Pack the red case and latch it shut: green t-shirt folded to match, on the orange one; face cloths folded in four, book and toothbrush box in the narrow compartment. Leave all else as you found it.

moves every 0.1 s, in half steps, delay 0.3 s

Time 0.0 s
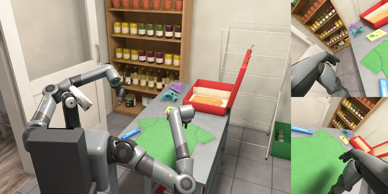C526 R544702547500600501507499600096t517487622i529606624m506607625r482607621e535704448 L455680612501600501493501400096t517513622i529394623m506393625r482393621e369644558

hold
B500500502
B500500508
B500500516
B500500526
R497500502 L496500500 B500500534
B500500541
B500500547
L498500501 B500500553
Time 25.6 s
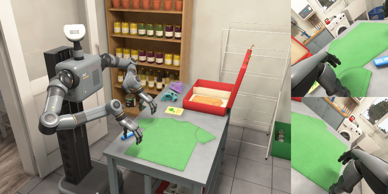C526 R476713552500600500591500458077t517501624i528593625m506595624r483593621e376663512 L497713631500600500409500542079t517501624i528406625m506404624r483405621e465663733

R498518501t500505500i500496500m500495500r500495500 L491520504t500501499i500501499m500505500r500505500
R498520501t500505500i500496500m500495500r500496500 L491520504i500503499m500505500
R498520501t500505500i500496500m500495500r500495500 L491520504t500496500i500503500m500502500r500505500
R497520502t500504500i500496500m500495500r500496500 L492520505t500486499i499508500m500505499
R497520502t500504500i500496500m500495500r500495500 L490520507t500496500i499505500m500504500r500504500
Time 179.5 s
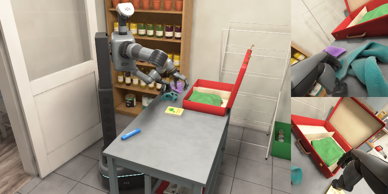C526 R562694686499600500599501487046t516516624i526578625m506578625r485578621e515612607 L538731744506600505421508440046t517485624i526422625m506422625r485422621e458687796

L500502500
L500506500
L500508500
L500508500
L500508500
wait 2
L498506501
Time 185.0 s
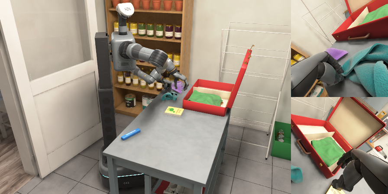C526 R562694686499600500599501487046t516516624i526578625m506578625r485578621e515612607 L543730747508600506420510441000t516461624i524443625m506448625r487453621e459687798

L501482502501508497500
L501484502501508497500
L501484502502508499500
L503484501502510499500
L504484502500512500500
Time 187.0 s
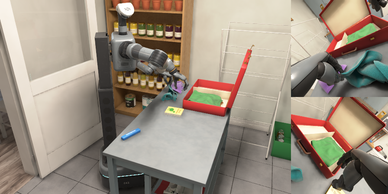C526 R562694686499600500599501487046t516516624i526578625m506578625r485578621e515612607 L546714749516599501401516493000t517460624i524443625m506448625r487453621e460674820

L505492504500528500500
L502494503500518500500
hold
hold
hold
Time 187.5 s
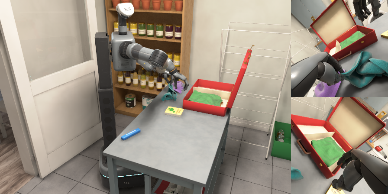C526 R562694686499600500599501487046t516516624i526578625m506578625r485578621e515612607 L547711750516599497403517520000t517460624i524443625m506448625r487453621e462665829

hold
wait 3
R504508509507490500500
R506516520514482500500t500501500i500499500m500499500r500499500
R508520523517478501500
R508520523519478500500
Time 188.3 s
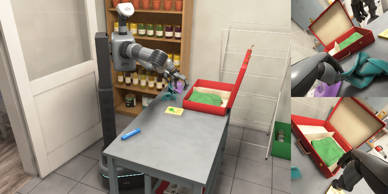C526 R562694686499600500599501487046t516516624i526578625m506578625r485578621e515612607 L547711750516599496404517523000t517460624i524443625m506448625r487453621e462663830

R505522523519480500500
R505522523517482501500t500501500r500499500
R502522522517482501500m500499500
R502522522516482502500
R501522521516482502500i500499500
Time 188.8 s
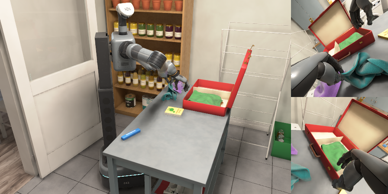C526 R563699693497599515600502506044t516516624i526577625m506577625r485577621e513614605 L547711750516599496404517523000t517460624i524443625m506448625r487453621e462664830

R501522521516484502500i500499500r500499500
R500522519516484502500
R500522519516486502500
R498524518514486503500t501505500i500498500m500498500
R498524518514486503500t500501500i500499500m500499500r500499500
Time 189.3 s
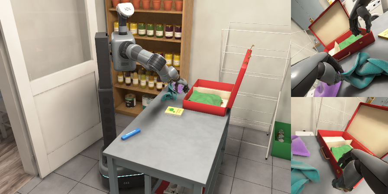C526 R564705699492596528597502522043t516517624i526576625m506576625r485577621e513618605 L547711750516599496404517523000t517460624i524443625m506448625r487453621e462664830

R499524517514488503500t500504500i500498500m500499500
R496524517512490504500t500499500i500500501
R495524515511490502500i500501500
R494524516511488502500i500501500
R493528514510490505500
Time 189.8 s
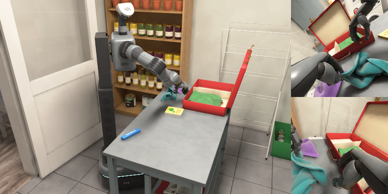C526 R563711705485591538594500535039t517520624i526575625m506575625r485575621e513625606 L547711750516599496404517523000t517460624i524443625m506448625r487453621e462664830

R493528514510492505500r500501500
R490530514510492505500
R490528511508494505500r500502500
R496520505505496504500
hold
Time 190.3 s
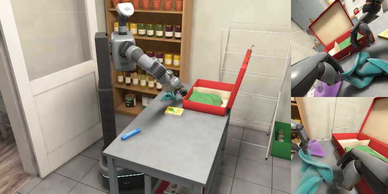C526 R561717709478586545590500544040t517519624i526575625m506575625r485574621e513632608 L547711750516599496404517523000t517460624i524443625m506448625r487453621e462663830

hold
hold
R499502503497498499500
R496504505490494495500
R494504509486492493500r500499500
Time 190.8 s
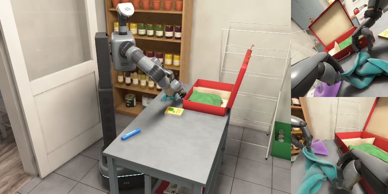C526 R559721711474584548588500548040t517519624i526575625m506575625r485576621e513637609 L547711750516599496404517523000t517460624i524443625m506448625r487453621e462664830

R490504511487494494500
R492506510490494495500
R493506507492496495500
R494506506495498496500e511498510
R494508506
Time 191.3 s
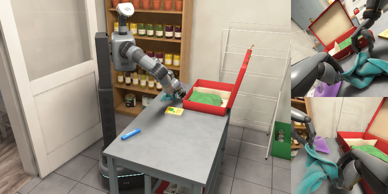C526 R558722712476589540586500551040t517519624i526575625m506575625r485575621e517634611 L548711750516599496404517523000t517460624i524443625m506448625r487453621e462664830

R494508506
R494508506
R496508505
R495510503
R495510503
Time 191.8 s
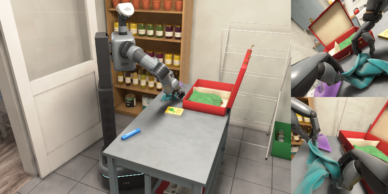C526 R556724714478591536585500553040t517519624i526575625m506575625r485575621e519634613 L547711750516599496404517523000t517460624i524443625m506448625r487453621e462664830

R496510505
R497510507
R496510505
R496510505
R498508504
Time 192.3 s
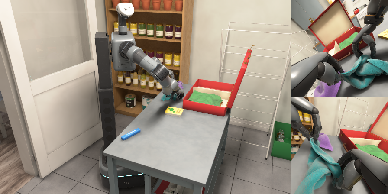C526 R555727715478591536585500553040t517519624i526575625m506575625r485575621e518637614 L547711750516599496404517523000t517460624i524443625m506448625r487453621e462663830

hold
hold
hold
hold
hold
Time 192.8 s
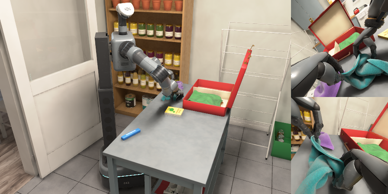C526 R555729716478591536585500553040t517519624i526575625m506575625r485575621e518639615 L547711750516599496404517523000t517460624i524443625m506448625r487453621e462663830

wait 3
Rt500502500i500497500m500498500r500498500
Rt500506499i500496499r501494500
Rt500502500i500498500m500498500r500498500
Rt500506499i500497499m500498499r500495500
Rt500501500i500498500m500497500r500499500
Rt500502500m500499500r500496500
Rt501509498i500495499m500497499
Rt502519496i499490498m500495499r500497500
Rt502522493i499487497m500493498r500498500
Rt502520493i499488497m500493498r500497500
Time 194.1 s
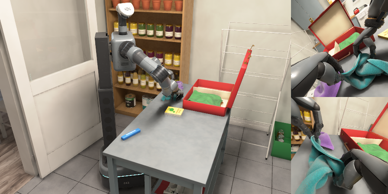C526 R555729716478591536585500553030t517524623i526570624m506571624r486568621e518639615 L547711750516599496404517523000t517460624i524443625m506448625r487453621e462663830

Rt501513495i499491498m500493499r500496500
Rt501508497r500496500
Rt501510497i499491498m500496500r500496500
Ri499490497m500496499r500496500
Rt501512495i499489496m500495499r500496500
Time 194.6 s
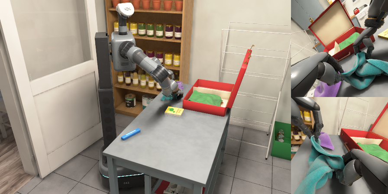C526 R555729716478591536585500553000t518544618i525560623m506562622r486564621e518639615 L547711750516599496404517523000t517460624i524443625m506448625r487453621e462663830

Rt501513494i499487496m500494499r500496500
Rt501514494
Rt502516493i499486495m500494498
Rt502518492i499485494m500493497r500498500
Ri499484494
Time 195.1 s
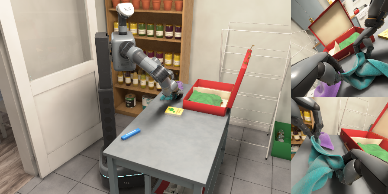C526 R555729716478591536585500553000t518544619i525559624m506559623r487557621e518639615 L547711750516599496404517523000t517460624i524443625m506448625r487453621e462663830

Rr500498500
hold
Rt502518491m500493497
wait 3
R499486498496502498500 L500498500
R498470497492504495500t502519491 L501496502
R501464497492504495500 L502492503
R500464496491504497500 L501490502
R500464496490504495500i499483493m500492497r500499500 L501488502
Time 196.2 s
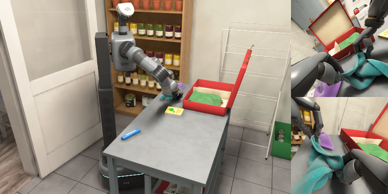C526 R555728716478591535585500553000t519545620i525559624m506558623r487555621e518638614 L547711750516599496404517523000t517460624i524443625m506448625r487453621e462663830

R500464496490504495500 L502488503
R501462497490504495500 L502486503
R501462497490504495500 L501486502
R502462496490502495500e509464503 L501486502501500502500
R501462494490502495500e509462503 L502484503500498504500
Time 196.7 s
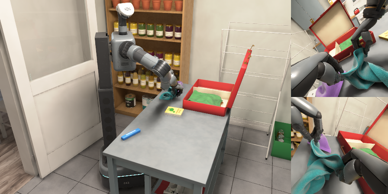C526 R555718715484595528587500549000t519545620i525560624m506558624r487554621e521629613 L548708751516599496404517523000t517460624i524443625m506448625r487453621e462662831

R503460493487504494500e510460505 L505480504500494504500
R503460493487504494500 L505476504502492506500
R505458492486502493500 L506474501501492509500
R503460491484502494500 L506474501502490511500
R505458492486502493500 L506472501503490512500
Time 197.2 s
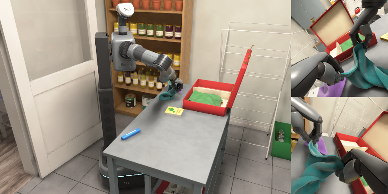C526 R555708713490598518589500546000t519545620i525560624m506558624r487554621e523620614 L549704752514599497403515521000t517460624i524443625m506448625r487453621e464661832

R506458494487502494500 L507470503503490512500
R507458493488504496500 L507468503502490511500
R507460493490504495500 L506468501503492508500e529490498
R507460493492502495500 L506468501502494506500
R509458492496502498500 L506468501
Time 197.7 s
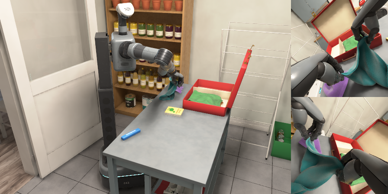C526 R557697710497600506590500544000t519545620i525560624m506558624r487554621e524612615 L550696752505600499401505512000t516460624i524444625m506448625r487453621e472661830

R509458492497502499500e491468497 L504468500501498502500
R510460493498504501500e492468498 L506466498
R508460495e489474498 L508464497
R510460493500502500500e486476493 L511464498
R510460493500502500500 L512464497
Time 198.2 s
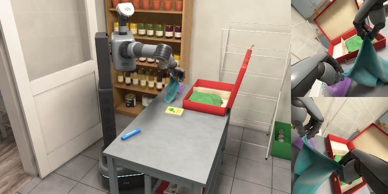C526 R559686708500600500591500541000t518545620i525560624m506558624r487554621e522604614 L551688753500600500400500507000t516461624i524444625m506449625r487453621e478659829

R510460493500504500500 L513464494500502500500
R510460493 L516462495
R513460494500502500500 L516460495500502500500
R512460492500502500500 L517458494500502500500
R512460492500504500500 L518458491500504500500
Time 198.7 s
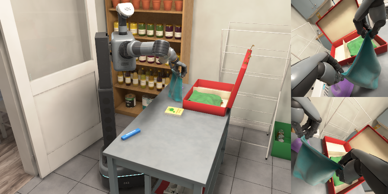C526 R562676706500600500592501539000t518545620i525560624m506558624r487554621e519598613 L554678752500600500400500507000t516461624i524444625m506449625r487453621e484656828

R512460492 L518456491500504500500
R513460494500502500500 L518456491500506500500
R513460494500502500500 L521456491500506500500
R513462494500502500500 L521458491500506500500
R508476497 L513472494500504500500
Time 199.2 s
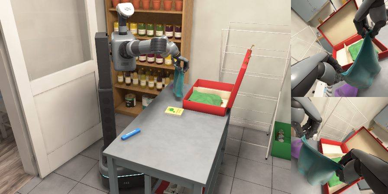C526 R565665705499600500593501537000t518545620i525560624m506558624r487554621e515593611 L559667750500600500400500510000t516461624i524444625m506449625r487453621e492653825

hold
hold
R500500500
hold
hold
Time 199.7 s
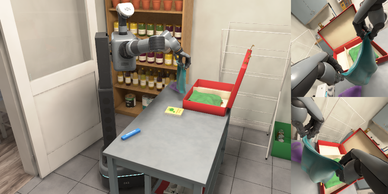C526 R568658703499600500594501535000t518545620i525560624m506558624r487554621e513590610 L563659748500600500401500514000t516461624i524444625m506449625r487453621e498650823

hold
hold
hold
hold
hold
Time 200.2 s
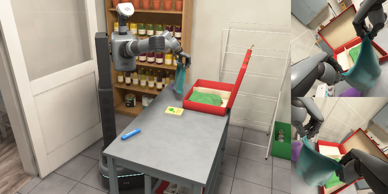C526 R568658703500600500593500535000t518545620i525559624m506558624r487554621e513590610 L563659748500600500401500514000t516461624i524444625m506449625r487453621e497650823

hold
hold
hold
hold
hold
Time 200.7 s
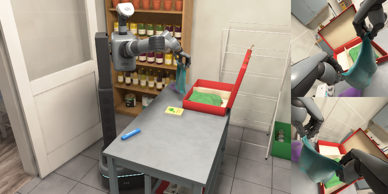C526 R568658703500600500593500535000t518545620i525560624m506558624r487554621e513590610 L563659748500600500401500514000t516461624i524444625m506449625r487453621e497650823

hold
hold
hold
hold
hold
